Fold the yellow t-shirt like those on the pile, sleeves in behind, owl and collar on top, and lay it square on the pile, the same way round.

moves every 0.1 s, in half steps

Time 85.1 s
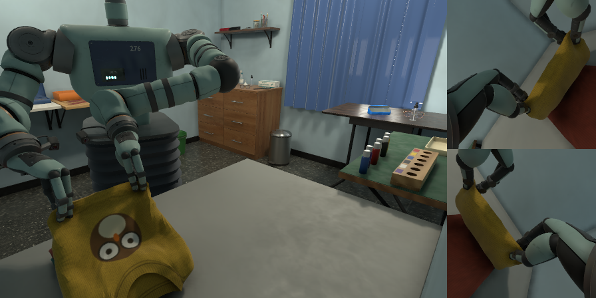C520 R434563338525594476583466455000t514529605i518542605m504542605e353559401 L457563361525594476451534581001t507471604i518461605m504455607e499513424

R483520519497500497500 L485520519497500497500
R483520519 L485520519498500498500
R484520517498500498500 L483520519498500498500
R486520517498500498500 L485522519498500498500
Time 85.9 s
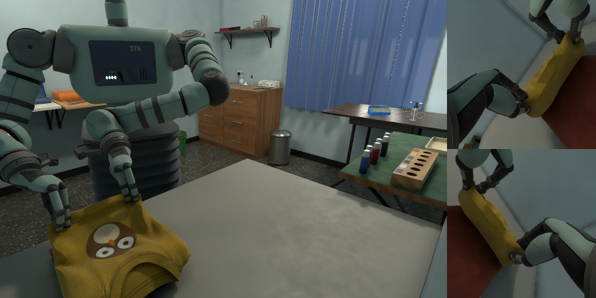C520 R427573345529592473581461457000t514529605i518542605m504542605e345564413 L450573368529592473453538579001t507471604i518461605m504455607e493523425

R486522517 L486522517
R486522517498498500500 L485522519498502498500
R486522517498498500500 L485522519e487530511
R484522517498500498500 L485522519498500500500e487542520
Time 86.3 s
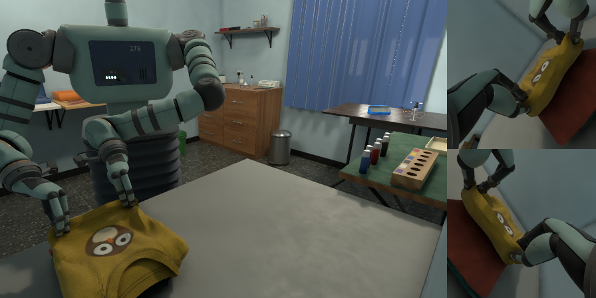C520 R424579348530591471581460458000t514529605i518542605m504542605e341565419 L446579371531591472454540579001t507471604i518461605m504455607e490527426

R484524517 L485524519e487546522
R483524519 L483524519e485542521
R483524519 L483524519e484534517
R486520515 L488520516e487524513
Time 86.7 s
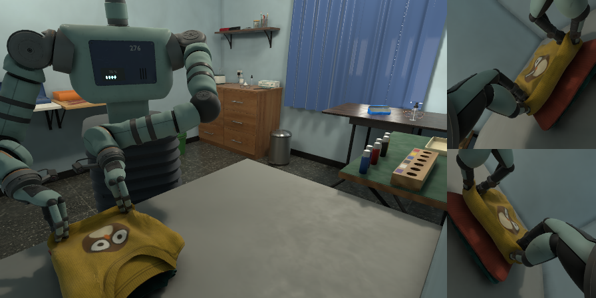C520 R420585352531590471581459458000t514529605i518542605m504542605e338566425 L443585375531591471453541579001t507471604i518461605m504455607e487536431

R489516512 L491516514e489520512
R494510509 L493510511e493518511
R496506507 L496506507e496516509
L499502504
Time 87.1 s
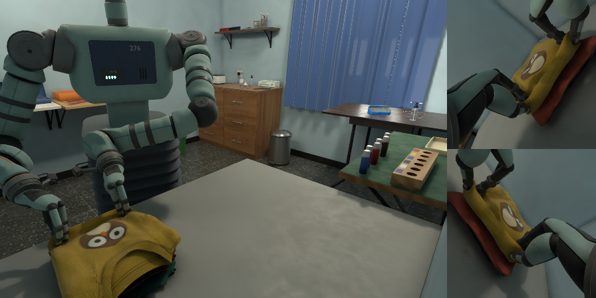C520 R418588353531591471581459458000t514529605i518542605m504542605e336566427 L441588377531591471454541579001t507471604i518461605m504455607e485541434

hold
hold
hold
R500498502t504536480i497476486m500490494 Lt510463480i497521488m500515491
Rt501516493i499496497m500505499 L501498504t507483493i500501498m499499497
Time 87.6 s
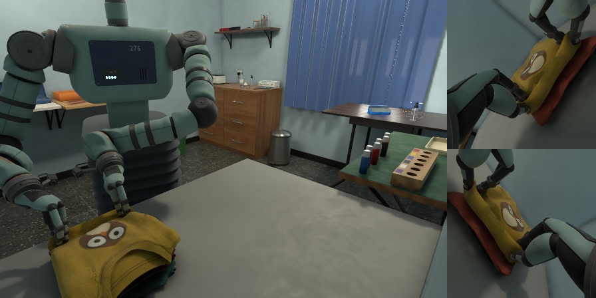C520 R418588353531591471581459458001t515529605i518542605m506542605e336566427 L441588377531591471454541579001t507471604i518460605m504454607e485541434

Rt499489500i500520501m499522501 Lt506510500i500476502m499482498
Rt498479500i500526501m499524501 Lt505521500i500471501m499478499
Rt498475500i499524499m498521500 Lt505526500i499475498m500480498
Rt499483500i500518498m499513499 Lt501518500i499483498m500487499
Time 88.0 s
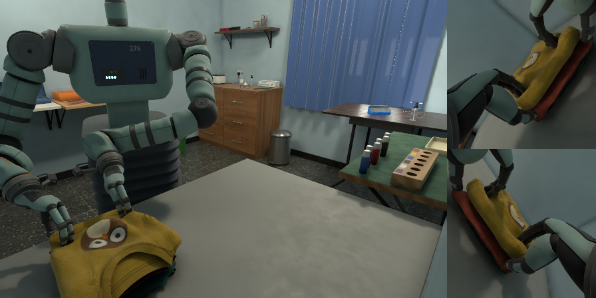C520 R418588353531591471581459458044t513510605i517567606m504567606e336566427 L441588377531591471454541579044t513489604i518433605m503432605e485541434

Rt500494499i500507498m499506499 Lt500507500i500494499m500495500
Ri500501500 Lt499501500
Rt500501500 Lt500499500
hold
Li500501500
R499498504 L500498502
L499498504
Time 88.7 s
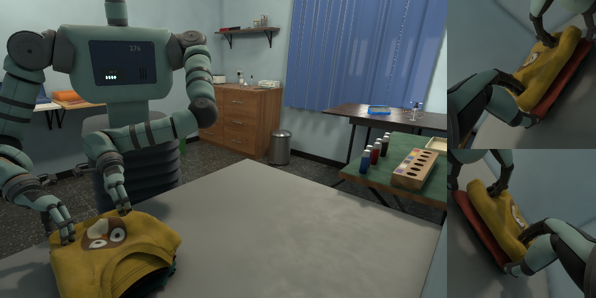C520 R418588354531591471581459458050t513508604i517570606m503571605e336566428 L441588377531591471454541579050t513492604i518429605m503430606e485541434

hold
R499496504 L499496504
L499498504
R499496504 L499496504
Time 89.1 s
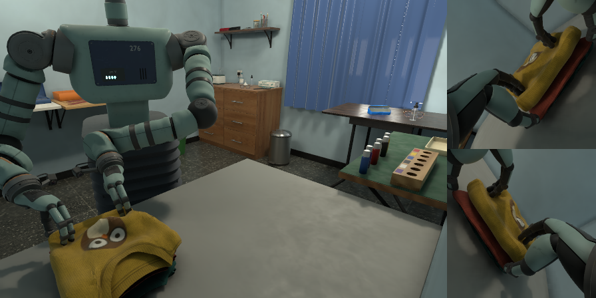C520 R418588354531591471581459458050t513508604i517570606m503571605e336566428 L440588377531591471454541579050t513492604i518429605m503429606e485541434

R499494506 L499494504
R499490506 L497490505
R497488505 L497488505
R497486505 L497486505
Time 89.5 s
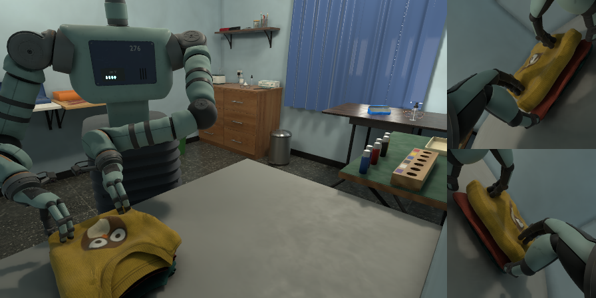C520 R417587354531591471581459458050t513508604i517570606m503571605e335566428 L440587378531591471454541579050t513492604i518429605m503429606e484542434

R499484506e503502503 L497484505
R499482506502500502500 L499482506502500500500
R497478505503500505500 L499480506503500503500
R497476503503500505500 L499478506503500505500
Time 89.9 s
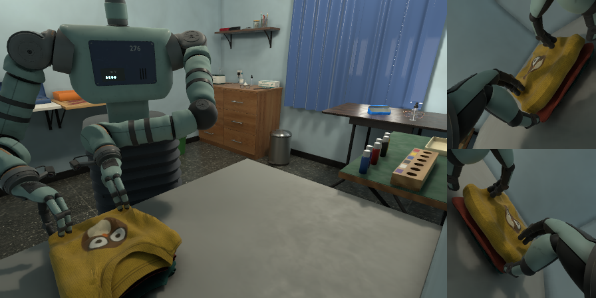C520 R416584355529591472581461457050t513508604i517570606m503571605e335566428 L439583378530591472453539579050t513492604i518429605m503429606e485542435

R499474504503500505500 L499476504503500505500
R502474502505500505500 L502472502505500505500
R502470502507500506500 L502470502505500505500e507492495
R502468502506500508500 L502470502506500508500e507490495
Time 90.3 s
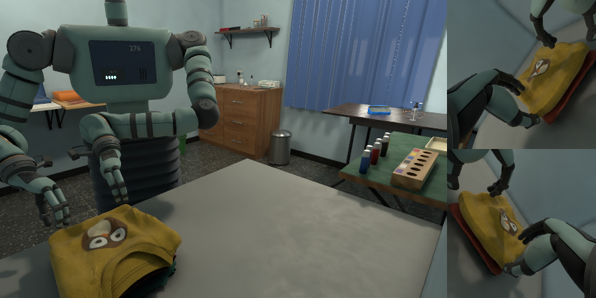C520 R416578356526594476583466456050t513508604i517570606m503571605e335564424 L439578379526593476452534581050t513492604i518429605m503429606e486542435

R502466500506500508500 L502466500508500508500e507494497
R502462500508500508500 L502464502508500508500e505496497
R502460500510500510500 L502462502508500510500e505496497
R502468502508500508500 L502468500506500508500
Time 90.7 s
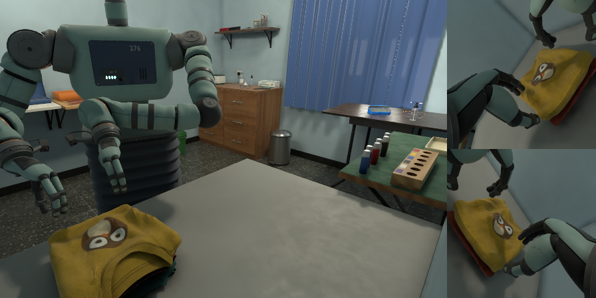C520 R416571355519596482585474454050t513508604i517570606m503571605e335561416 L439571379519596482450525583050t513492604i518429605m503429606e488541434

R502484502
L502494502
hold
hold
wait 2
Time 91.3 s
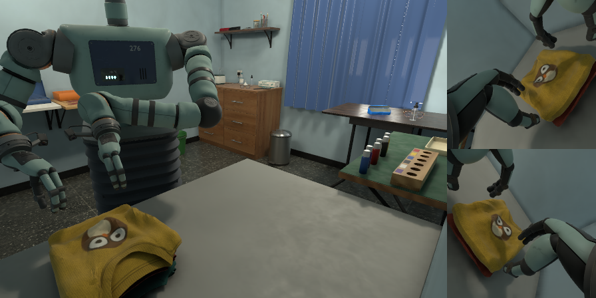C520 R416569355518597483585476453050t513508604i517570606m503571605e335560414 L439569379518597483450524583050t513492604i518429605m503429606e488541434

R503496503
hold
L501498504
hold
hold
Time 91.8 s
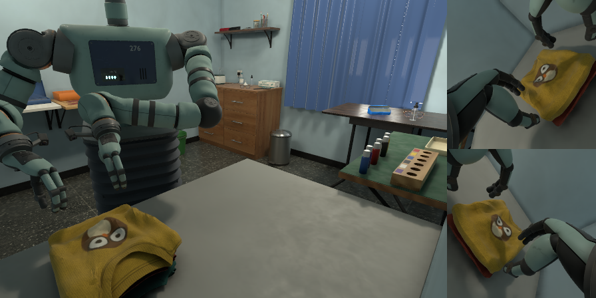C520 R416569355518597483585476453050t513508604i517570606m503571605e335560413 L439569379518597483450524583050t513492604i518429605m503429606e488541434

R501494504t500497500i500503500m500503500 L505494505502500502500t500502500i500498500m500498499
R501492506502502502500t500492500i500508500m500508500 L510490510t500508500i500492500m500492499
R502486509t500487500i500514500m500513500 L516486518502498502500t500513500i500487500m500487500
R504480511503504503500t500484499i500513499m500516500 L521480525502498502500t500516499i500484499m500483500
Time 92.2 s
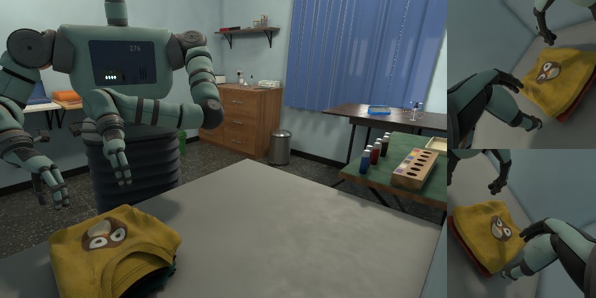C520 R417568357517597484585478452070t513498605i518582606m503580605e335560413 L441568381516597485449522583069t513502605i518419605m503420605e490542436

R503476513503506503500i500510499 L529476533501500504500
R503472515503506503500i500506499 L536472539503500505500e524526532
R505470515505506505500 L538470541503500505500e511538543
R505468515507506506500 L536470541503500505500e477566567
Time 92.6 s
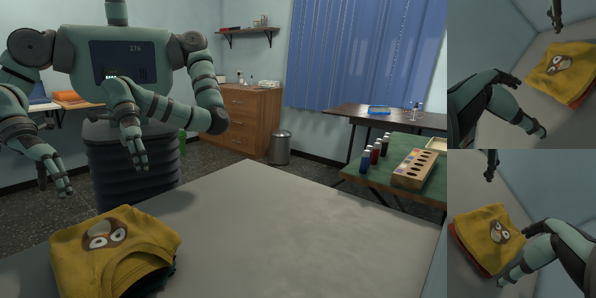C520 R417562359513598487583482447081t513489603i518588605m503589605e336559409 L449562389512598486448518584081t513510603i518411604m503410605e494549444

R503468515505506503500 L536470541505498505500e445578580
R502468517505506503500 L538470541505498505500e436566576
R502470517505506503500 L538470541503498505500e436548564
R505470515505506503500 L536472539503498503500e439534552
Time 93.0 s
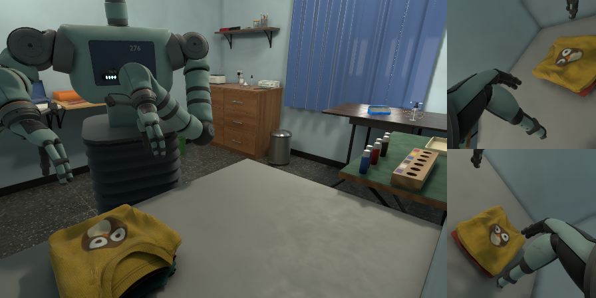C520 R417556363510599491581487443081t513489603i518587605m503589605e338556404 L457556398507599490447512584081t513510603i518411604m503410605e481564460

R505474513505504503500 L531476534503498503500e447522537
R504478511503504503500 L526480529e457514525
R501484506 L518484520502500500500e470508516
R501490506502502500500 L511488513e479502510
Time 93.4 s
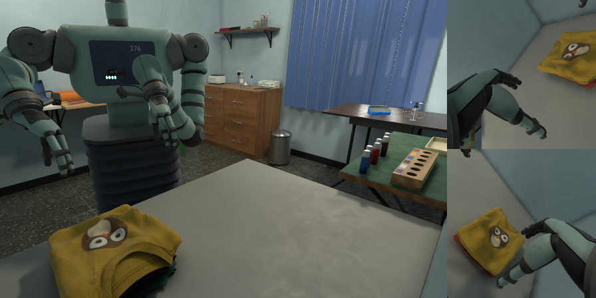C520 R418552364508599493579489440081t513489603i518587605m503589605e339553400 L462552403505600492446510584081t513510603i518411604m503410605e472567467

R501494504 Le491500504
hold
R502496502
hold
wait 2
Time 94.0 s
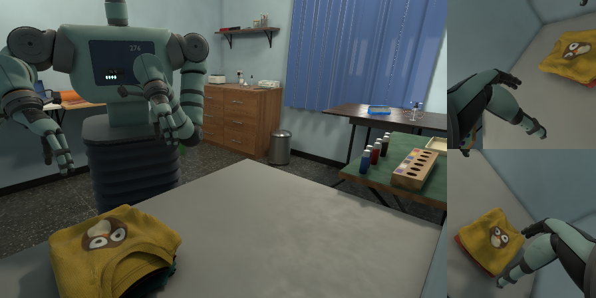C520 R418552364508599494579490440081t513489603i518587605m503589605e339553399 L462552403506600492446510584081t513510603i518411604m503410605e470567467

L501498504500500502500
hold
hold
hold
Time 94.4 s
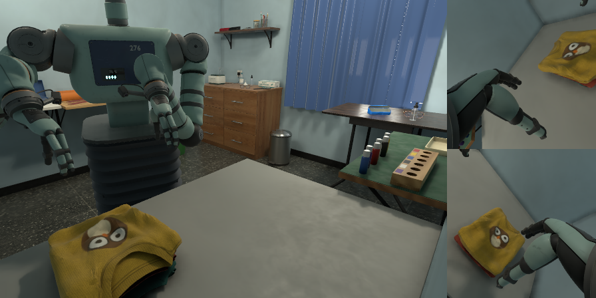C520 R418552364508599494579490440081t513489603i518587605m503589605e339553399 L462552403505600492446510584081t513510603i518411604m503410605e470568468

hold
hold
hold
hold
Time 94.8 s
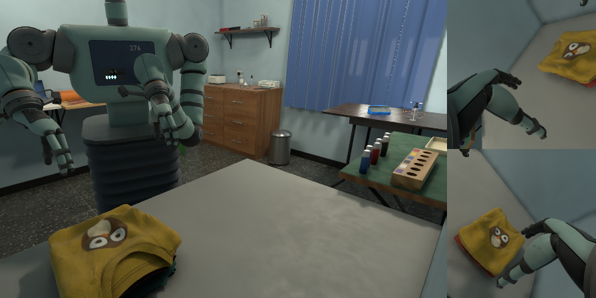C520 R418552364508599494579490440081t513489603i518587605m503589605e339553399 L462552403505600492446510584081t513510603i518411604m503410605e470568468

hold
hold
hold
hold
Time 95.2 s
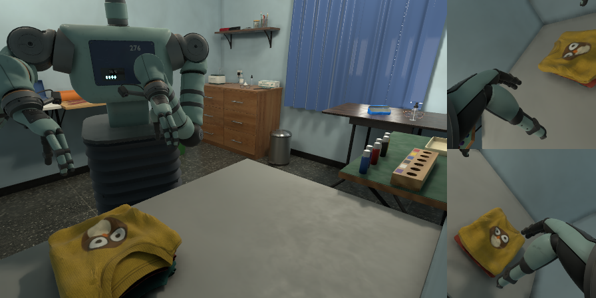C520 R418552364508599494579490440081t513489603i518587605m503589605e339553399 L462552403505600492446510584081t513510603i518411604m503410605e470568468

done
